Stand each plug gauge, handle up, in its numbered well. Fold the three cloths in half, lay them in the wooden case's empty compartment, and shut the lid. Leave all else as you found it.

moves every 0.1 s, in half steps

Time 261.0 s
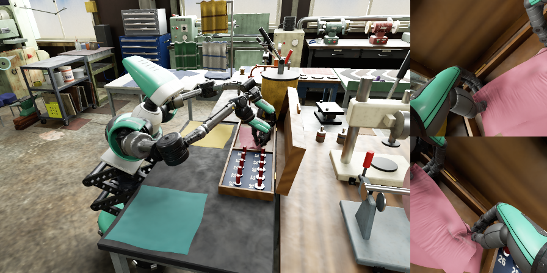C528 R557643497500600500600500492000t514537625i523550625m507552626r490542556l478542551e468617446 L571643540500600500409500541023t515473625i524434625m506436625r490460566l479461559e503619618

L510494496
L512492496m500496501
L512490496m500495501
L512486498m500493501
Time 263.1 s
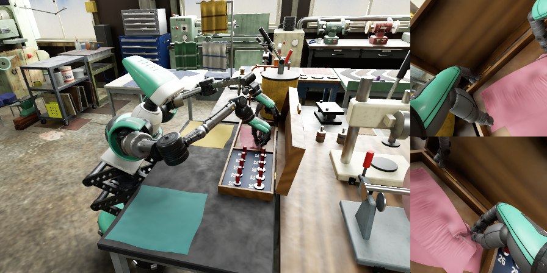C528 R557643497500600500600500492000t514537625i523550625m507552626r490542556l478542551e468617446 L570636542500600500409499541091t515506625i524400626m506400626r490460566l479461559e502615619

L470494515500500502500
L466494516501500504500t500501500
L466494516
L466494516
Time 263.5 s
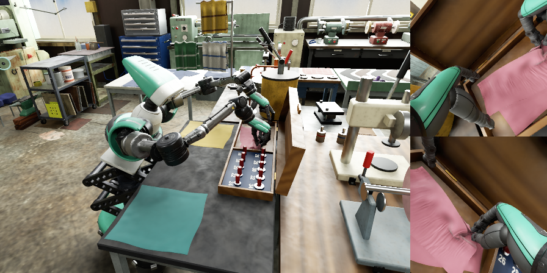C528 R557643497500600500600500492000t514537625i523550625m507552626r490542556l478542551e468617446 L563635545498600501409498541096t515509624i524397625m506397626r490460566l479461559e500616624

L466492518500500502500
L466492516501500504500
L468494515e488492524
L468494515
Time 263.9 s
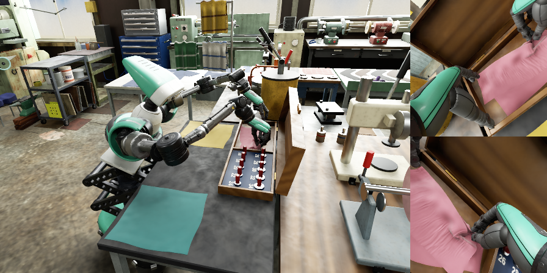C528 R557643497500600500600500492000t514537625i523549625m507552626r490542556l478542551e468617446 L556634549497600501409497541096t515509624i524398625m506397626r490460566l479461559e498615630

L468494515500500502500
L468494515
L472502515500500502500
L479510510
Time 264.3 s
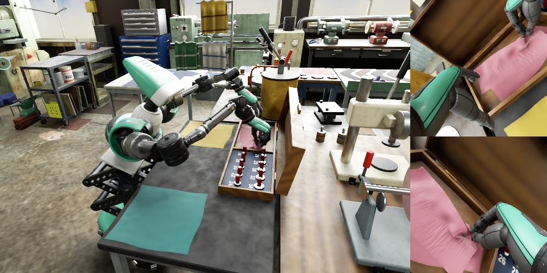C528 R557643497500600500600500492000t514537625i523550625m507552626r490542556l478542551e468618446 L549634552496600501409496541096t515509624i524398625m506397626r490460566l479461559e496615635

L489518506500500502500
L496522503
L498524500
L500522500
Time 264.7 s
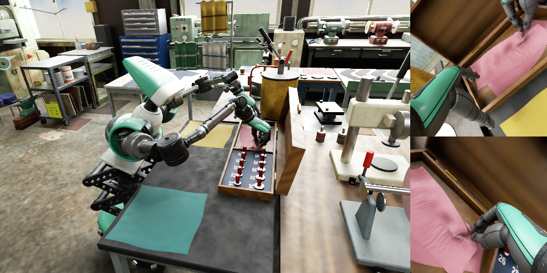C528 R557643497500600500600500492000t514537625i523549625m507552626r490542556l478542551e468618446 L548638553495600501409495541096t515509624i524398625m506397626r490460566l479461559e495617637

L500518500
L500512500
L498508500
L498506500
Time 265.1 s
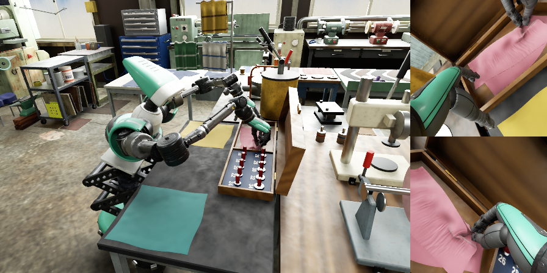C528 R557643497500600500600500492000t514537625i523549625m507552626r490542556l478542551e468618446 L548641553495600501409495541096t515509624i524398625m506397626r490460566l479461559e495619637

L500504500
hold
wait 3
L498500500
L498502500
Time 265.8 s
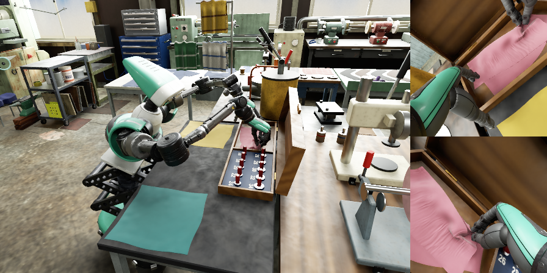C528 R557643497500600500600500492000t514537625i523549625m507552626r490542556l478542551e468618446 L548642553495600501409495541096t515509624i524398625m506397626r490460566l479461559e495619638

L500504500
L500504500
hold
L498502500
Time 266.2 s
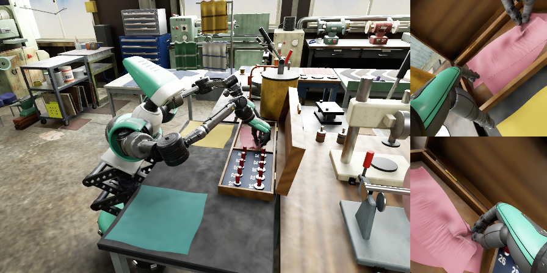C528 R557643497500600500600500492000t514537625i523549625m507552626r490542556l478542551e468618446 L548643553495600501409495541096t515509624i524398625m506397626r490460566l479461559e495619638

L498502500
L500502500
hold
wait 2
L498500500
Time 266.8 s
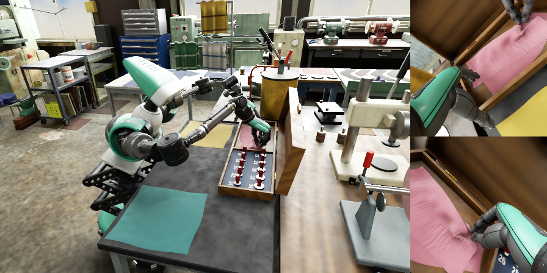C528 R557643497500600500600500492000t514537625i523549625m507552626r490542556l478542551e468618446 L548643553495600501409495541096t515509624i524398625m506397626r490460566l479461559e495620638

L498502500
hold
L500504500
hold
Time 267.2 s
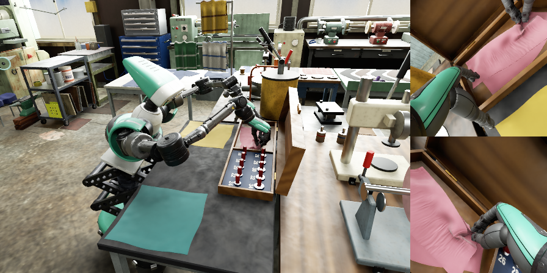C528 R557643497500600500600500492000t514537625i523549625m507552626r490542556l478542551e468618446 L548644553495600501409495541096t515509624i524397625m506397625r490460566l479461559e495620638

L500504500
L498504500m500501500
L494504499
L489504498
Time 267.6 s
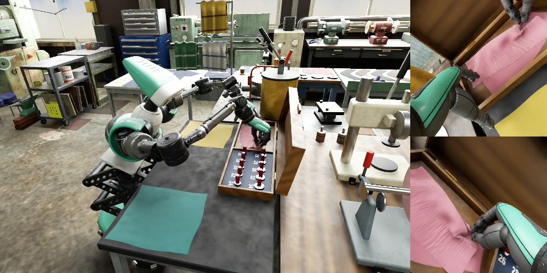C528 R557643497500600500600500492000t514537625i523549625m507552626r490542556l478542551e468618446 L547644553496600501409496541096t515509624i524397625m506397625r490460566l479461559e495620638

L488502498i500501500
L488502498
L489502498
L489502498
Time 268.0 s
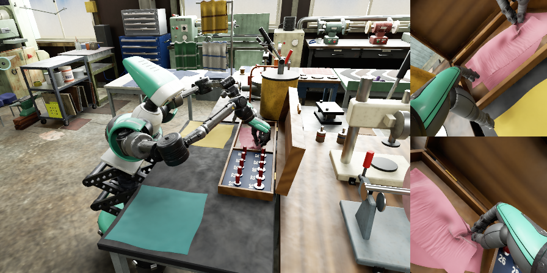C528 R557643497500600500600500492000t514537625i523549625m507552626r490542556l478542551e468618446 L545644552496600501409496541096t515509624i524397625m506397625r490460566l479461559e495620639

L489502498
L488502498i500502501m501502501
L488502498
L488502498
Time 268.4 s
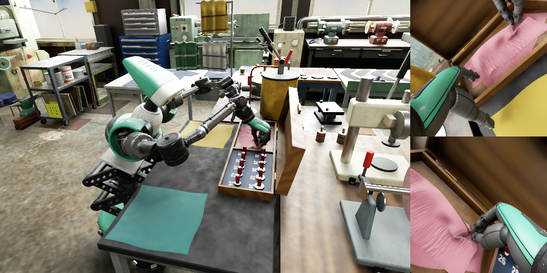C528 R557643497500600500600500492000t514537625i523549625m507552626r490542556l478542551e468618446 L543644552496600501409496541096t515509624i524398625m507397625r490460566l479461559e495620639

L489502498m500503500
L489502498
L488502498
L489502498
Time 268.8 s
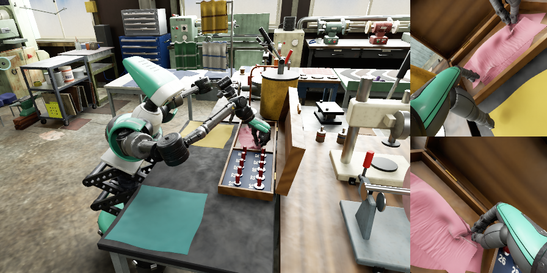C528 R557643497500600500600500492000t514537625i523549625m507552626r490542556l478542551e468618446 L541644552496600501409496541095t515509624i524398626m506398625r490460566l479461559e494620639

Li500501500
hold
hold
Li501499499
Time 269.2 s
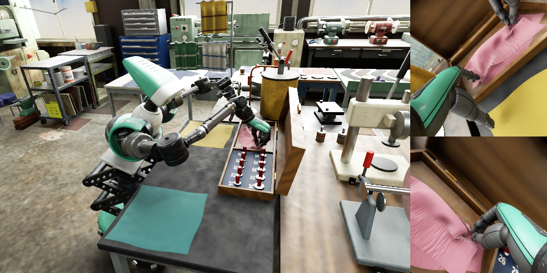C528 R557643497500600500600500492000t514537625i523549625m507552626r490542556l478542551e468618446 L540644551496600501409496541094t515508624i523401626m506399625r490460566l479461559e494620639

Li501497498m500500501
Li501496498
Li501494497m500499501
Li501493496m500499500
L502502500i501492496m500499500
L508502501i501493496m500499500
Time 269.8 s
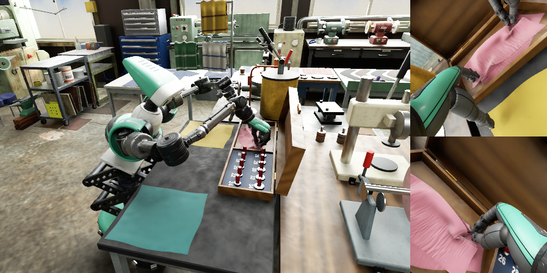C528 R557643497500600500600500492000t514537625i523549625m507552626r490542556l478542551e468618446 L540644552496600501409496541096t515509624i524396624m506399626r490460566l479461559e494620639

L511504502i500498500
L511504502i499503503m500498500
L512504502i499506503
L512504502
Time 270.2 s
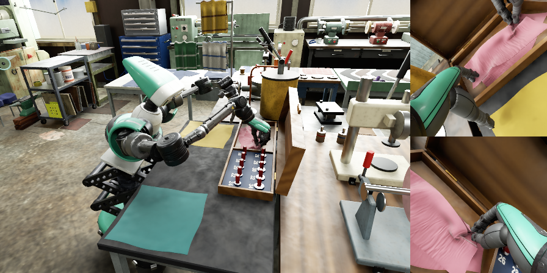C528 R557643497500600500600500492000t514537625i523549625m507552626r490542556l478542551e468618446 L542644552496600501409496541096t515508624i524394624m507399626r490460566l479461559e495620639

L512504502m499498500
L513504504
L513504504
L511504502
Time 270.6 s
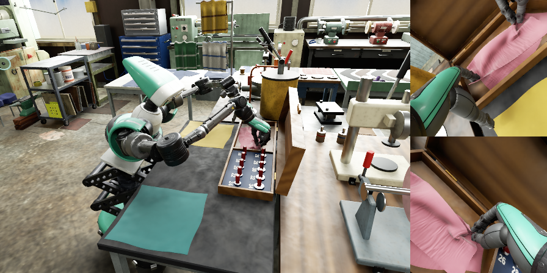C528 R557643497500600500600500492000t514537625i523549625m507552626r490542556l478542551e468618446 L545644552496600501409496541094t515508624i524401626m506398625r490460566l479461559e495620639

L511504502i500496498m499498499
L512504502
L513504504i500495498
L513504504i501495497m500499500
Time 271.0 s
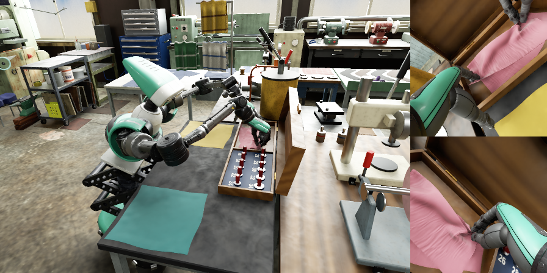C528 R557643497500600500600500492000t514537625i523549625m507552626r490542556l478542551e468618446 L547644553496600501409496541095t515508624i523400626m506397625r490460566l479461559e495621638

Li501494497
Li501493497m500500501
Li501492496
Li501491496m500501501
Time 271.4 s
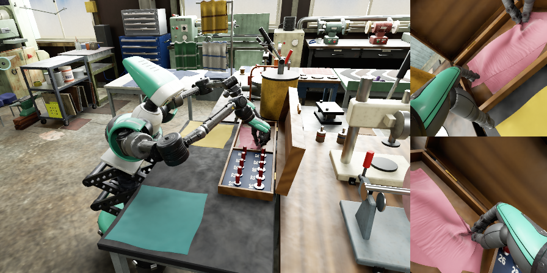C528 R557643497500600500600500492000t514537625i523549625m507552626r490542556l478542551e468618446 L548644553496600501409496541096t515508624i524397625m506397625r490460566l479461559e496621638

Li501492495
Li500492495
Lm500501500
Li499504502
